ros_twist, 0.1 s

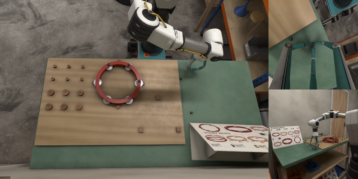R 402 161 24, 0 0 -100, -54 84 0, 19, tips 0 -16 199, 14 8 200, -14 8 200. Base. Camera 900 -238 1020, -33 5 -94, 0 100 6

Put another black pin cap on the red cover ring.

twist: {linear: {x: -0.009, y: 0.003, z: -0.015}, angular: {x: 0.00, y: 0.00, z: 0.00}}
gripper: {position: 0.019}
thumb: {thumb_x: 0.000, thumb_y: 0.000, thumb_z: 0.000}
index: {index_x: 0.000, index_y: 0.000, index_z: 0.000}
middle: {middle_x: 0.000, middle_y: 0.000, middle_z: 0.000}
cmd_vel: {linear: {x: 0.000, y: 0.000}, angular: {z: 0.00}}
